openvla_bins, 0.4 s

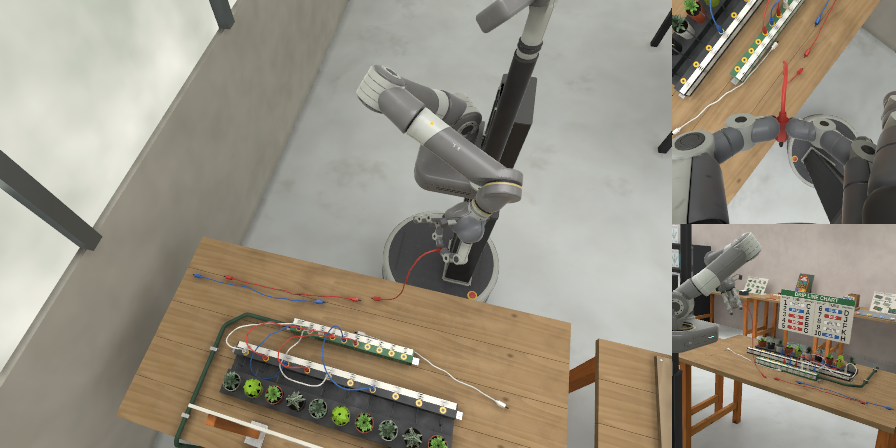R 300 73 1248, -37 59 71, -30 -80 51, 5, tips 0 -17 158, 30 109 170, 0 12 160, -30 97 175. Base. Camera 1547, -9 -50 -86

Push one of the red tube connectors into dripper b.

112 107 119 125 117 124 0 128 128 127 128 123 131 128 128 127 128 127 129 128 128 128
